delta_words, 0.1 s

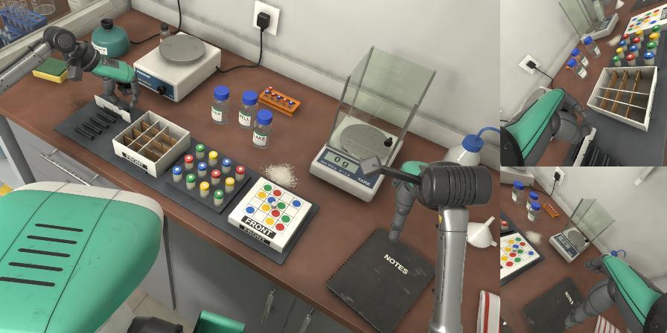R 307 586 429, 1 100 0, 30 0 95, 96, tips 15 -12 123, 21 106 124, 4 106 125, -13 107 122, -28 104 102. L -255 737 824, 6 100 -2, -95 5 -32, 4, tips 15 -33 125, 16 -60 125, 6 -43 74, -10 -41 65, -22 -40 59. Base. Camera 1724, 6 76 65, 100 -8 0

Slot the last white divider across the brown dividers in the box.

R right 0 L left 31 down 1 away 26 tipaway 1 ccw 16 tipleft 1 close 1t500500500i500500500m499500500r500501501l501501501 B500500500
